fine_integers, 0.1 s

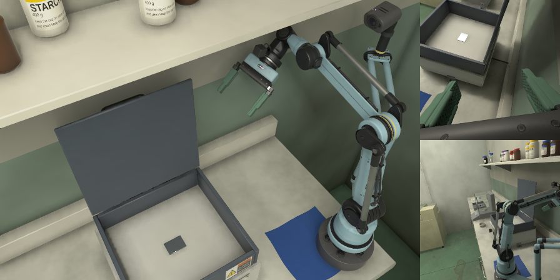R 375 -159 361, 48 64 -61, 88 -38 29, 94. Camera 257 607 1066, 16 -64 -75, -97 -25 0
37521,-15923,36103,-20831,-15842,-12463,9400

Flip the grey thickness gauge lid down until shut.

38505,-15898,36322,-22217,-14343,-12342,5400
